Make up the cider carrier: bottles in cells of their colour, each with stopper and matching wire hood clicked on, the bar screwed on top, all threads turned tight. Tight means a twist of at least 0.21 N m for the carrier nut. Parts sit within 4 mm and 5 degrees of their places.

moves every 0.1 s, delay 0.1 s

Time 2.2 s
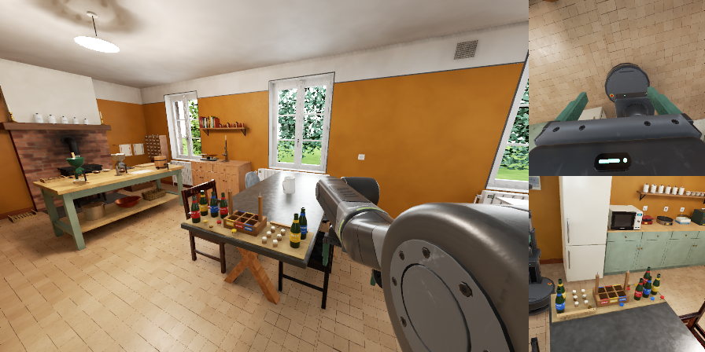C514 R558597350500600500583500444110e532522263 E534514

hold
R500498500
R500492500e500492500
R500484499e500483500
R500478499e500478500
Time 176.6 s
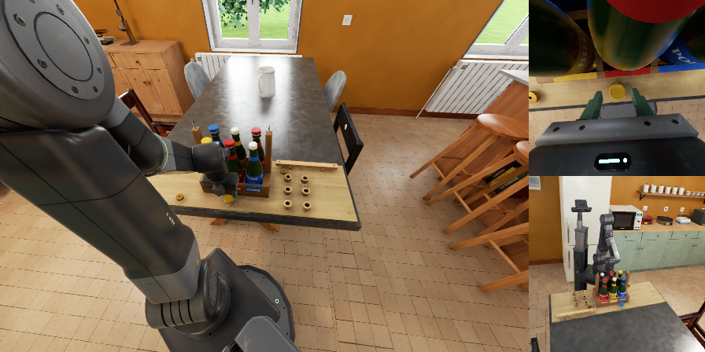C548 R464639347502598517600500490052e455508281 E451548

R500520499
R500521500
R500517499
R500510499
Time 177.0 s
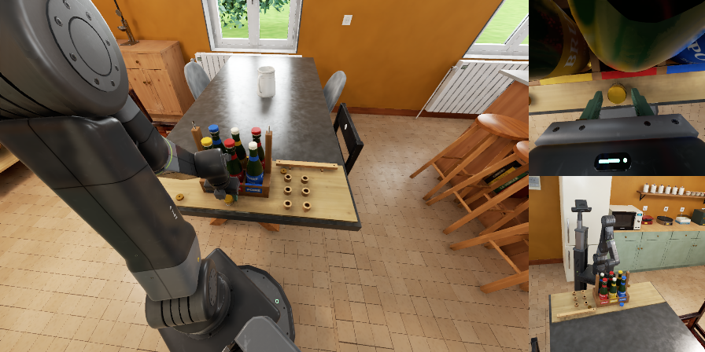C548 R465647347502598517600500490052e454510291 E451548

hold
hold
R499500499500500500469
hold
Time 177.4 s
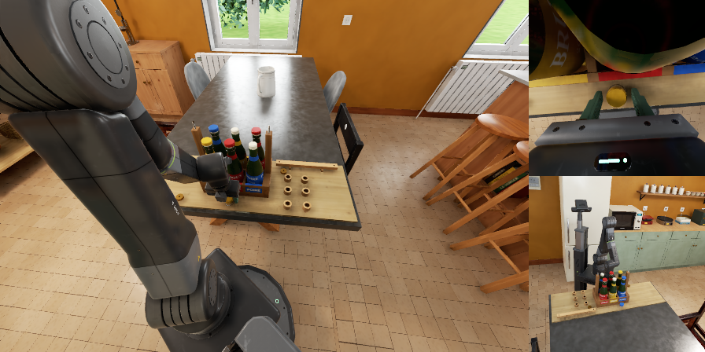C548 R465649347502598517600500490052e453511292 E451548

R500500500
hold
hold
hold
R499484499500500500490
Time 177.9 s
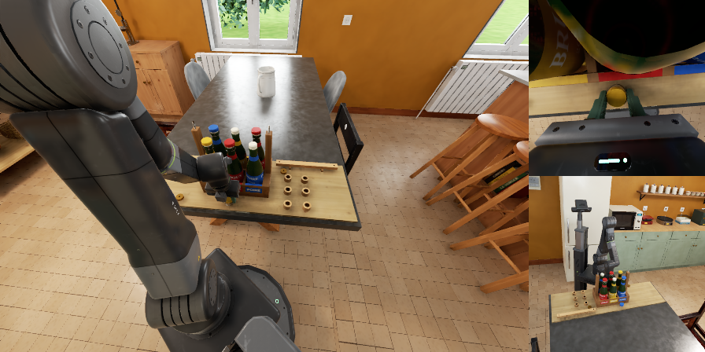C548 R465649347502598517600500490035e453511292 E451548

R499466500500500500490
R500454499500500500490
R500450500
R500448501
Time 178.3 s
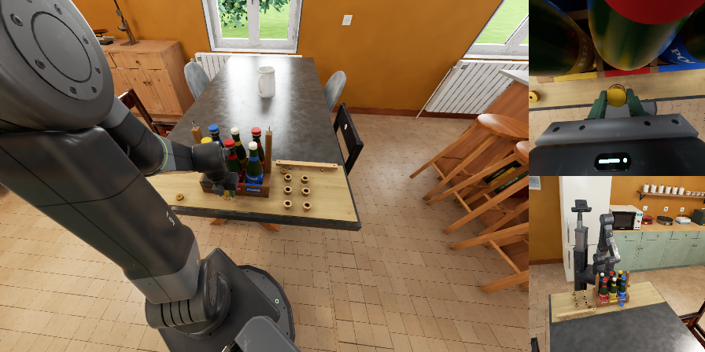C548 R465633347502598517600500490035e456507272 E451548

R500447501
R500447502
R500448503
R500448505
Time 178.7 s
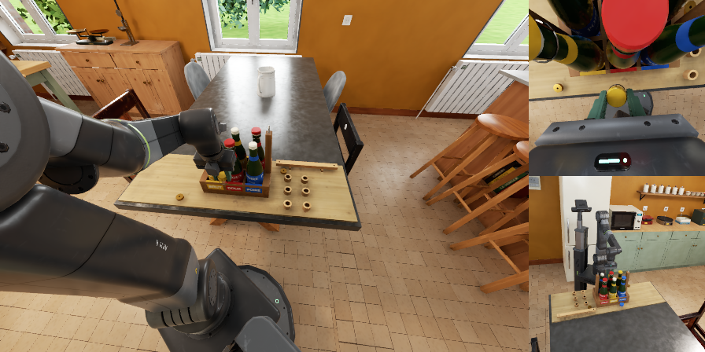C548 R465613347502598517600500490035e458507258 E451548

R500449507
R501452512
R501455518
R503461528
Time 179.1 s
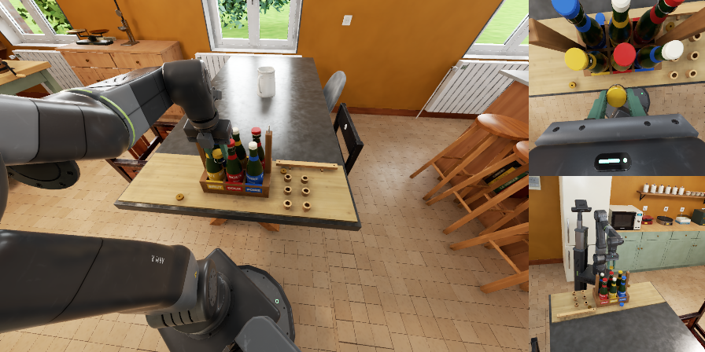C548 R465588352502598517600500490035e459508253 E451548

R506469538
R509480545
R511489548
R513502547
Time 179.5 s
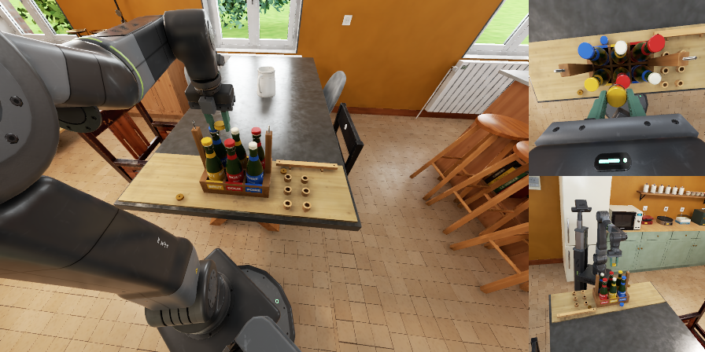C548 R468576366502599517600500490035e457507265 E451548

R513513543
R510519529
R505520515
R502512505
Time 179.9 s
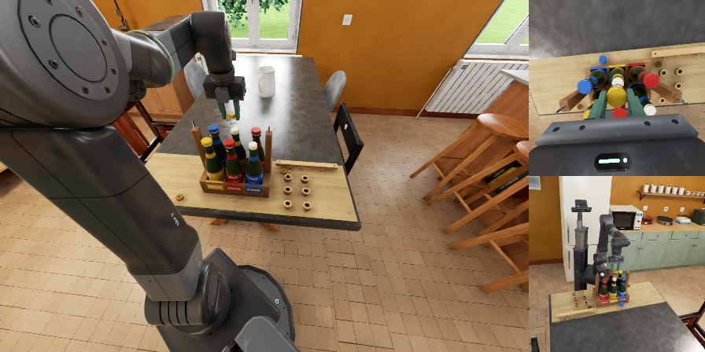C548 R473580384501599516600500490035e457509283 E451548

R500504500
hold
hold
hold
